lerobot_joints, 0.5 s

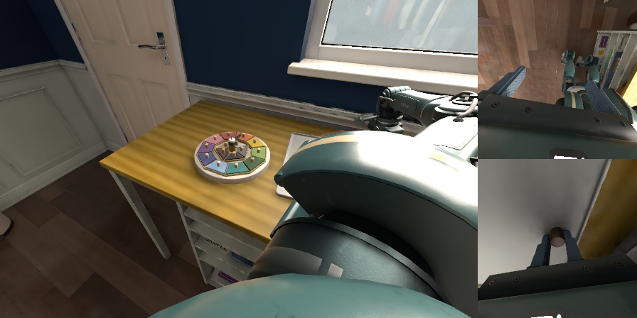R joints 85 113 -104 48 -88 75 -102, 9 -825 25, -16 -12 -98, 62 -79 0, 26. L joints 12 139 24 100 -32 108 -154, 276 312 423, 0 0 -100, 0 -100 0, 110. Torso joints 374. Base. Head -52 40. Camera 82 -67 447, 47 -60 -64, -79 -61 0
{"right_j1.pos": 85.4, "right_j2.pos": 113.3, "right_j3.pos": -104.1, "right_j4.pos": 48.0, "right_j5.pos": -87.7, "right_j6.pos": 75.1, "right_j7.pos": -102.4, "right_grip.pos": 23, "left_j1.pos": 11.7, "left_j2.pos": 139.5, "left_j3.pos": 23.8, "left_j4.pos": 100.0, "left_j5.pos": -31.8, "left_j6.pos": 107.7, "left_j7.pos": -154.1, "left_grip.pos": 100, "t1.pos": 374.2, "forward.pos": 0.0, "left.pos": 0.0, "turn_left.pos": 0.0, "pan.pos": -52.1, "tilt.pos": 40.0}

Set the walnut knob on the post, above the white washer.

{"right_j1.pos": 75.3, "right_j2.pos": 116.4, "right_j3.pos": -86.4, "right_j4.pos": 52.3, "right_j5.pos": -90.4, "right_j6.pos": 84.2, "right_j7.pos": -101.4, "right_grip.pos": 0, "left_j1.pos": 11.6, "left_j2.pos": 139.4, "left_j3.pos": 23.8, "left_j4.pos": 100.0, "left_j5.pos": -31.8, "left_j6.pos": 107.7, "left_j7.pos": -154.2, "left_grip.pos": 100, "t1.pos": 374.2, "forward.pos": 0.0, "left.pos": 0.0, "turn_left.pos": 0.0, "pan.pos": -52.0, "tilt.pos": 40.0}
